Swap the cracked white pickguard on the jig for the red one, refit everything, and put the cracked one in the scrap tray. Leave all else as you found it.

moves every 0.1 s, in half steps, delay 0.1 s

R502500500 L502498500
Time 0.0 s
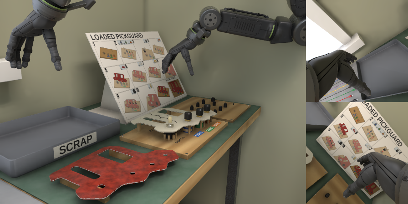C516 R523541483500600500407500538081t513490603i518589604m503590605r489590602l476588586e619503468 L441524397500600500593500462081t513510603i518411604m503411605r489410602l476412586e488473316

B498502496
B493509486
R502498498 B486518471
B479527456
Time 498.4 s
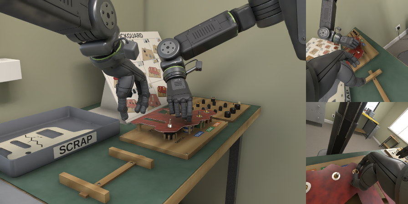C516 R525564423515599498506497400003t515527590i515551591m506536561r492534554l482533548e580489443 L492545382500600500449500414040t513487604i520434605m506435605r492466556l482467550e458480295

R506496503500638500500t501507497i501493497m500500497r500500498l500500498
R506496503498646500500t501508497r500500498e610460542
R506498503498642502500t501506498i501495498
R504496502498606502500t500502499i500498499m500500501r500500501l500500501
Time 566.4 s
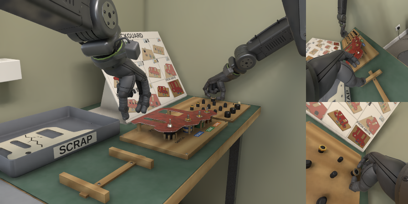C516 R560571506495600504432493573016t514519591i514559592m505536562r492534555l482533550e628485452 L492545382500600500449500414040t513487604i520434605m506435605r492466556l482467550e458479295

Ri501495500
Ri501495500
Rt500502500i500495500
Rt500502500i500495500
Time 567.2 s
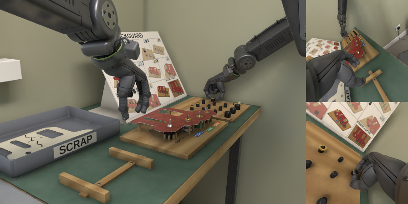C516 R560571506495600504432493573008t515523590i515551592m505536562r492534555l482533550e627485452 L492545382500600500449500414040t513487604i520434605m506435605r492466556l482467550e458479295

Rt501505498i501494498m500500497l501500498
R502496498m500500497r500500498l501501498
R502494498r500500498
R500490498m500500497r500500498l500500498
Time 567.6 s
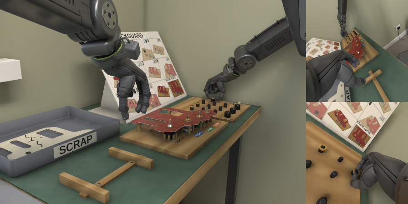C516 R560571506495600504432493573006t515525590i515551592m505536558r492534552l483533547e627485452 L492545382500600500449500414040t513487604i520434605m506435605r492466556l482467550e458479295

R500486496
R500478496t500504499m500500498r500500498l500500498
R500472498498500498500
R502466500491500491500m500501498r500501498l500501498
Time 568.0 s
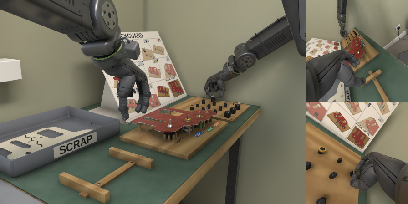C516 R560569506495600504432493573006t515525590i515551592m505536555r492533550l482533545e628484452 L492545382500600500449500414040t513487604i520434605m506435605r492466556l482467550e458479295

R500460500482498480500e471460507
R491452489475486473500e469474507
R479448470471470469500e469486505
R462452438469452467500i501494497r499501499l500501499
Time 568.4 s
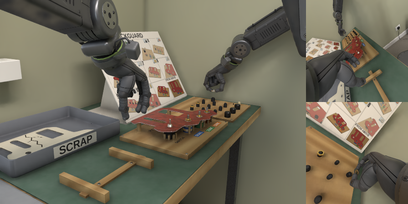C516 R560563506505600496430506571006t515525590i515551592m505537553r492534548l482534543e626479453 L492545382500600500449500414040t513487604i520434605m506435605r492466556l482467550e458479295

R449458408471438467500
R440466385481428474500
R437472373490424483500
R435478369495420491500e480486500
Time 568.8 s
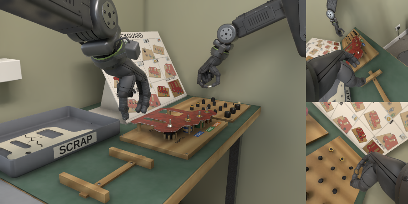C516 R553557493524596487415527545006t515525590i516550592m505537553r491535547l482535543e621477454 L492545382500600500449500414040t513487604i520434605m506435605r492466556l482467550e458479295

R437482367498418498500e474488501
R438488365498418500500
R438490365500418502500
R436492365500418502500
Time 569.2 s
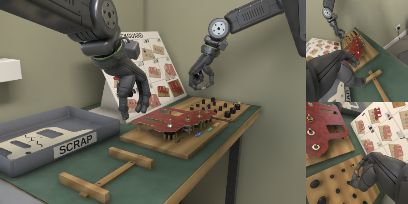C516 R543554473529596498405530505006t515525590i516550592m505537553r491535547l482535543e617475454 L492545382500600500449500414040t513487604i520434605m506435605r492466556l482467550e458479295

R438494365500418502500
R438496365497418506500e440512496
R439498367495418510500e440514494
R441498367490420515500
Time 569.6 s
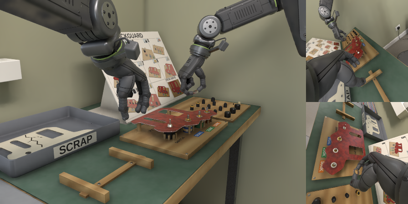C516 R533553453526596510411528464006t515525590i516550592m505537553r491535547l482535543e610476453 L492545382500600500449500414040t513487604i520434605m506435605r492466556l482467550e458479295

R441498369484420520500
R443502369480420522500
R443504373475420524500
R446506382474420521500e428560472
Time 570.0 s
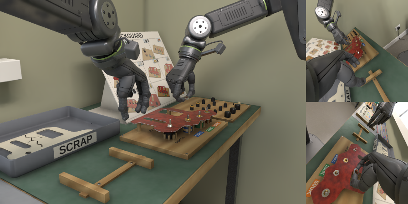C516 R523554433512599512433517428006t515525590i516550592m505537553r491535547l482535543e602480452 L492545382500600500449500414040t513487604i520434605m506435605r492466556l482467550e458480295

R449508392472420517500e423558466
R457510409472422515500e420556459
R467512426473426511500e420546457
R477514449479434508500e426534458
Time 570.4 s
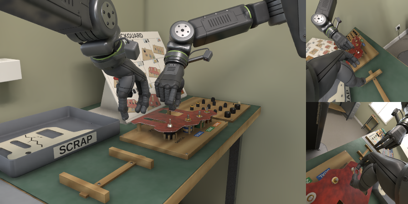C516 R516555418502600502463502407006t515525590i516550592m505537553r491535547l482535543e591489448 L492545382500600500449500414040t513487604i520434605m506435605r492466556l482467550e458479295

R487518469487444505500
R494516483494462503500
R499514492
R502508496500492500500
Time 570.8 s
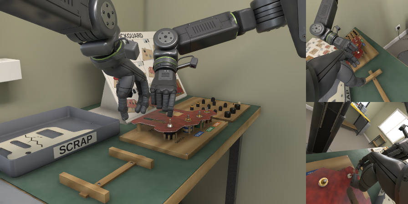C516 R512558411500600492496492400006t515525590i516550592m505537553r491535547l482535543e581494442 L492545382500600500449500414040t513487604i520434605m506435605r492466556l482467550e458479295

hold
R504502500
hold
hold
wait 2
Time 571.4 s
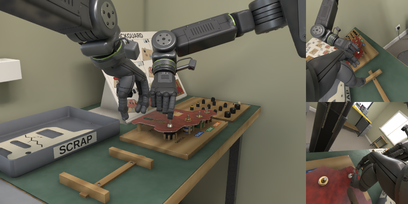C516 R512559411500600492498492400006t515525590i516550592m505537553r491535547l482535543e580494441 L492545382500600500449500414040t513487604i520434605m506435605r492466556l482467550e458479295

hold
R504498500
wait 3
R504502502
R504504502
R504508502
R504512502
R504516500
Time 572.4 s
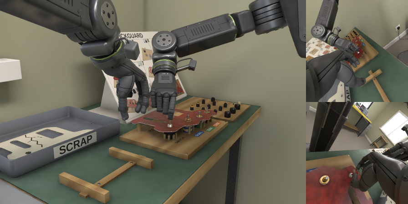C516 R512559412500600492498492400006t515525590i516550592m505537553r491535547l482535543e580495441 L492545382500600500449500414040t513487604i520434605m506435605r492466556l482467550e458479295

R502518500
R502520498
R502518500
R502516500500502500500
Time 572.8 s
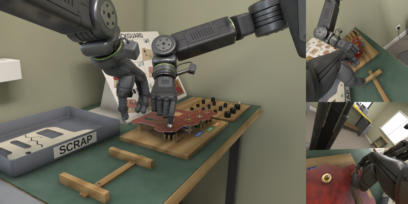C516 R512562412500600492498492400006t515525590i516550592m505537553r491535547l482535543e580496440 L492545382500600500449500414040t513487604i520434605m506435605r492466556l482467550e458479295

R502512500500514500500
R502506498500530500500
R504502500500542500500e536496520
R504500502500546500500t499503499i500495498r500501500
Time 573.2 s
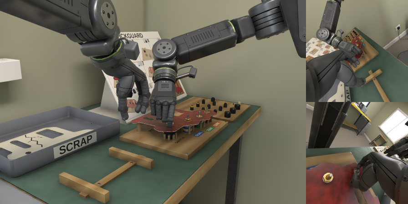C516 R512565412500600492492492401006t515525590i516550592m505537553r491535547l482535543e580498440 L492545382500600500449500414040t513487604i520434605m506435605r492466556l482467550e458479295

R504498502500536502500t500501499i500498499
Rt501499500i500501500r500499500
Rt501498500r500499500
Rt500497500i500501499
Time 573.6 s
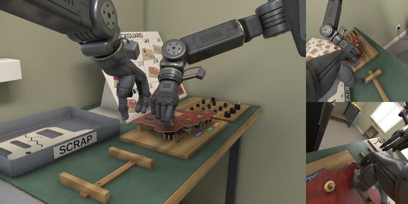C516 R512565412498600493472493404007t515525590i515552592m505537553r491535547l482535543e586497443 L492545382500600500449500414040t513487604i520434605m506435605r492466556l482467550e458479295

Rt500497500i500502499
Rt499495500i499507499m500500501r500500501l500500501
Ri499507500m500499505r500500503l500499501
Ri499504500m500499506r500499503l500499503
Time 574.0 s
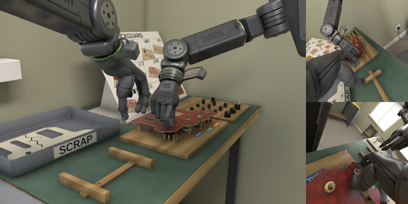C516 R512565412498600493471492405011t515522590i515554591m505537553r491535547l482535543e586497443 L492545382500600500449500414040t513487604i520434605m506435605r492466556l482467550e458479295

Rm500499506r500499505l501498505
R502500498m500500504
Rm500500503r500500503l500500503
Rr500500502l500500501
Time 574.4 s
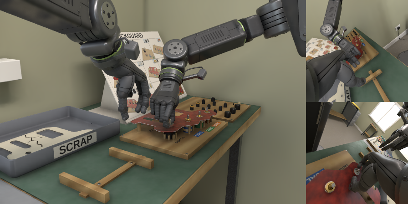C516 R512565412498600493471492405017t514518590i514559591m505536560r492534552l482533547e586497443 L492545382500600500449500414040t513487604i520434605m506435605r492466556l482467550e458479295

Rt499499501r500500502l500500501
hold
Rl500500501
hold
R502500500500496500500t500502500i500498500
R504498500500478500500
R504498498500454500500t500505499i500496499m500500499r500500499l501500499
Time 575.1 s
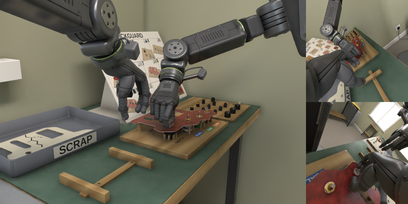C516 R512565412498600493471492405016t514518590i514559591m505536562r492534555l482533550e586497443 L492545382500600500449500414040t513487604i520434605m506435605r492466556l482467550e458479295

R504498498500436500500t500508498i501493497m500500497r500500497l501500498
R502498498500430500500t501507498e430494461
R502496498500446500500t501507498i501494498m500500497l501500498
R502496498500476500500t501505499i501495499m500500497r500500498l500500498e469480487
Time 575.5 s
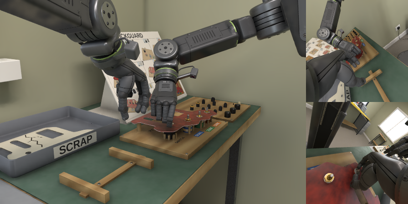C516 R512565412500600492498492400007t514525589i515553589m505536560r492534553l482533548e579498439 L492545382500600500449500414040t513487604i520434605m506435605r492466556l482467550e458479295

R504496500500532500500r500500498
R504496502500582500500t500507498i501493498m500500497r500500498l500500498e568482545
R506496501500620500500t500508497i501493498r500500498
R506494497500636500500i501492498m500500497r500500498l500501498e596458558
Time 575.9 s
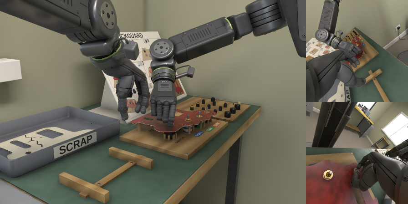C516 R512564412500600493501493400005t515526590i515552590m505536557r492533551l482533546e579495440 L492545382500600500449500414040t513487604i520434605m506435605r492466556l482467550e458479295

R507494495498628500500r500501498
R506496497498612502500i501492497m500501498
R502498498496596502500r500501499l500501499e487392511
R504500500496576504500t501505498i501496498
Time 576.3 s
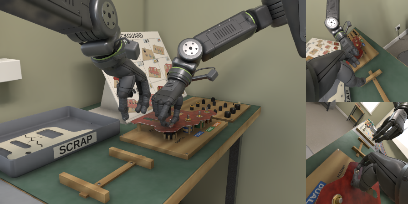C516 R512564412497600496439495421005t514526590i515552591m505536554r492534549l482534544e591488448 L492545382500600500449500414040t513487604i520434605m506435605r492466556l482467550e458479295

R506498503496548504500t500501500i500499500m500499501r500499500l500500501
R504498498498514502500t500499500i500501500r500499501l500499501
R502498496500480500500t500498500i500502500
R502496496500454500500t500498500i500503500
